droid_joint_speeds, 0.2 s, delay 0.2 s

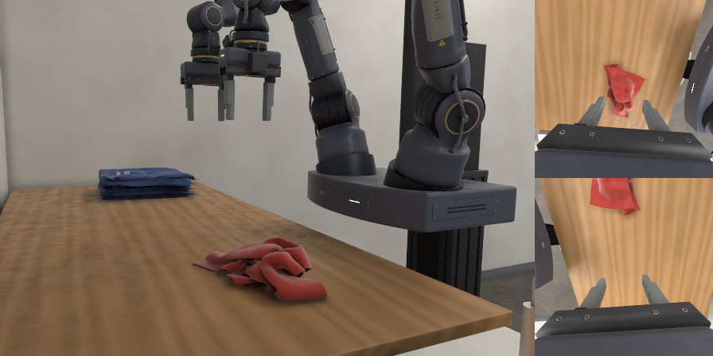R joints -36 23 -28 95 -9 68 -76, 453 -161 1100, 1 2 -100, 100 -1 0, 64. L joints -16 27 15 93 -24 72 -49, 440 63 1102, 1 -3 -100, -100 -2 -1, 67. Torso joints 568. Base. Camera 795 895 1086, -43 -90 -12, -90 43 1

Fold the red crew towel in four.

[0.02, 0.06, 0.05, -0.07, 0.01, 0.02, -0.12, 0.42, -0.01, -0.03, -0.02, 0.04, 0.01, -0.02, 0.10, 0.39, 0.000, 0.000, 0.000, 0.00]
